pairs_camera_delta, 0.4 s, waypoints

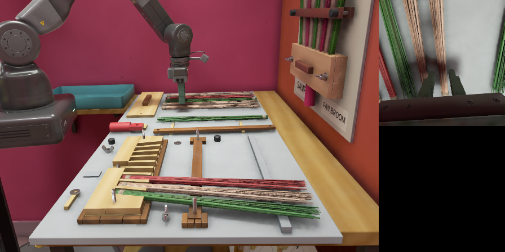R -26 -98 1140, 4 94 34, -4 34 -94, 28. Base. Camera 349, -4 -94 -34

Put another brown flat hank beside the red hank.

position x=+1 y=+17 z=+5 | base forward=+0 left=+0 turn_left=+0.0
